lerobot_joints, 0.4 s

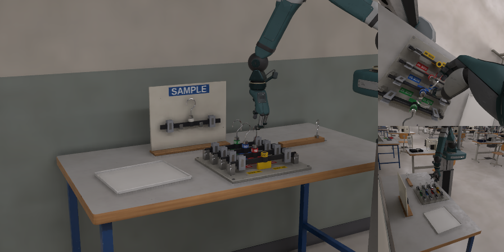R joints 48 45 108 27 -127, 348 -369 190, -11 -59 -80, 15 78 -60, 35, tips 15 22 125, 21 72 126, 4 72 126. Torso joints 817. Base. Camera 1334 1128 593, -41 -88 -23, -91 42 -1
{"j1.pos": 47.6, "j2.pos": 44.9, "j3.pos": 108.4, "j4.pos": 26.7, "j5.pos": -126.8, "grip.pos": 37, "thumb_x.pos": 15.3, "thumb_y.pos": 21.7, "thumb_z.pos": 124.6, "index_x.pos": 21.0, "index_y.pos": 71.6, "index_z.pos": 125.6, "middle_x.pos": 4.2, "middle_y.pos": 72.3, "middle_z.pos": 125.7, "t1.pos": 817.4, "forward.pos": 0.0, "left.pos": 0.0, "turn_left.pos": 0.0}

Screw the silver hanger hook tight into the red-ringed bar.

{"j1.pos": 50.4, "j2.pos": 45.8, "j3.pos": 112.5, "j4.pos": 21.7, "j5.pos": -168.2, "grip.pos": 37, "thumb_x.pos": 15.4, "thumb_y.pos": 21.0, "thumb_z.pos": 124.8, "index_x.pos": 21.0, "index_y.pos": 71.7, "index_z.pos": 125.6, "middle_x.pos": 4.2, "middle_y.pos": 72.3, "middle_z.pos": 125.7, "t1.pos": 817.5, "forward.pos": 0.0, "left.pos": 0.0, "turn_left.pos": 0.0}
